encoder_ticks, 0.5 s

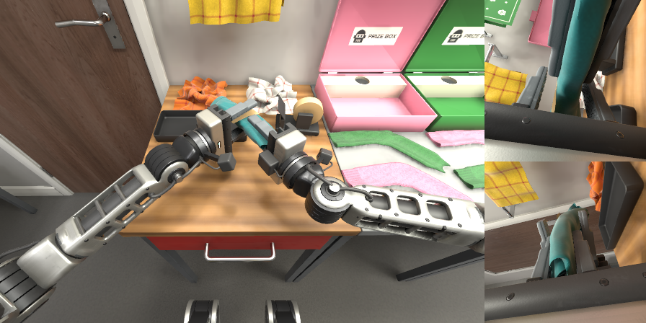R joints 41 44 -81 123 -46 -45 4, 455 -25 935, 84 54 0, 0 0 -100, 22. L joints 19 26 -43 109 -147 14 -90, 491 -17 935, 67 -74 0, 0 0 -100, 48. Torso joints 383. Base. Head 0 52. Camera 115 0 1248, 62 0 -79, 0 -100 0
2511,2545,1130,3445,1527,1539,2093,22,2267,2344,1561,3289,372,2205,1029,48,383,0,0,2048,2048,2640

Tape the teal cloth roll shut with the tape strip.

2510,2545,1130,3444,1524,1539,2094,12,2220,2381,1594,3336,434,2204,970,48,383,0,0,2048,2048,2640
